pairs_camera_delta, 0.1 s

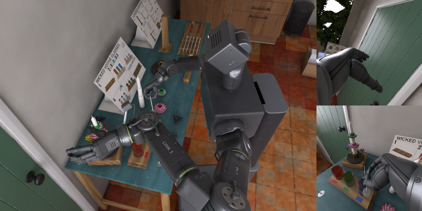R -45 -33 1340, -3 97 25, -99 -6 11, 0, tips 15 30 90, 16 43 92, 6 37 60, -8 34 53, -18 33 48. L -223 100 720, -90 -5 42, 36 -59 72, 81, tips 13 10 103, 18 -89 104, 3 -89 105, -11 -90 102, -24 -88 86. Base. Camera 2066, -5 -62 -78

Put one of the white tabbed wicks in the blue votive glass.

R: position x=-25 y=+24 z=-10 rotation rx=+0.0 ry=-3.5 rz=-4.1 grip=+1 thumb thumb_x=+1 thumb_y=+1 thumb_z=+0 index index_x=+0 index_y=-2 index_z=-1 middle middle_x=+0 middle_y=+0 middle_z=+0 ring ring_x=+0 ring_y=+0 ring_z=+0 little little_x=+0 little_y=+0 little_z=+0 | L: position x=+0 y=+0 z=+0 rotation rx=+0.0 ry=+0.0 rz=+0.1 | base forward=+0 left=+0 turn_left=+0.0
